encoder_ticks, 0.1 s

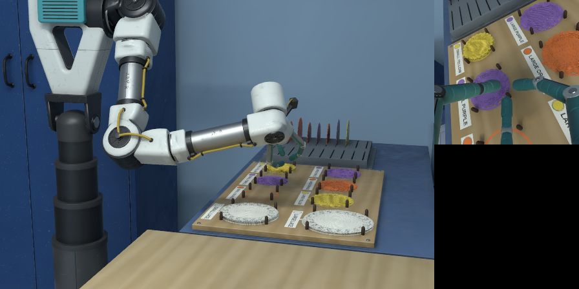R joints -35 2 91 104 -94 92 -108, 97 -589 885, 76 -1 -65, -54 -56 -62, 18, tips 0 -15 199, 14 8 199, -13 8 200. Torso joints 386. Base. Camera -1578 -878 1300, 94 27 -22, 28 -96 0
1654,2075,3089,3234,975,3092,820,18,0,-15,199,14,8,199,-13,8,200,386,0,0,2048

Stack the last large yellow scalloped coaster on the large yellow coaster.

1699,2132,3030,3250,923,3054,802,18,0,-16,199,13,7,200,-13,8,200,386,0,0,2048
